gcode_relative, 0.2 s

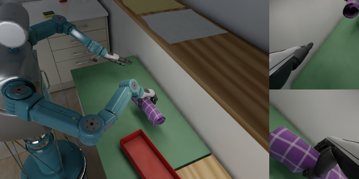R 643 -237 128, 8 0 -100, 100 5 8, 47, tips 14 4 124, 22 66 126, 4 67 126. L 602 173 102, 19 -6 -98, -94 29 -20, 30, tips 56 -104 74, 27 -144 97, 4 -154 102. Base. Camera 274 -910 938, 29 68 -68, 92 -38 1

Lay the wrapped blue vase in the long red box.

T1 G91 G1 X-16.7 Y-41.6 Z0.7 A0.1 B1.1 C1.1 S32.4
T2 G91 G1 X0.0 Y0.0 Z0.0 A0.0 B0.0 C0.0 S30.2
